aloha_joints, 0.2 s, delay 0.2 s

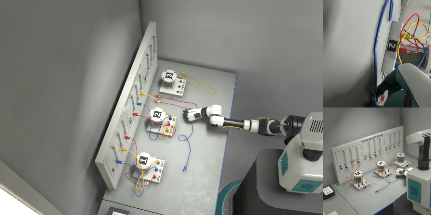R joints 8 26 87 20 -29 -60, 563 -452 12, 55 -60 -57, 74 67 0, 0, tips 15 36 124, 16 60 126, 7 44 64, -10 41 57, -22 41 52. Torso joints 312. Base. Camera 560 613 1762, 8 -53 -85, -99 -13 -1
[0.148, 0.455, 1.512, 0.342, -0.513, -1.048, 0.00, 0.015, 0.036, 0.124, 0.016, 0.060, 0.126, 0.007, 0.044, 0.064, -0.010, 0.041, 0.057, -0.022, 0.041, 0.052, 0.312, 0.000, 0.000, 0.000]

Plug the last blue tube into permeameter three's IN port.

[0.128, 0.533, 1.650, 0.299, -0.641, -0.817, 0.00, 0.017, 0.049, 0.120, 0.019, 0.045, 0.121, 0.007, 0.045, 0.062, -0.010, 0.043, 0.056, -0.022, 0.042, 0.051, 0.312, 0.000, 0.000, 0.000]
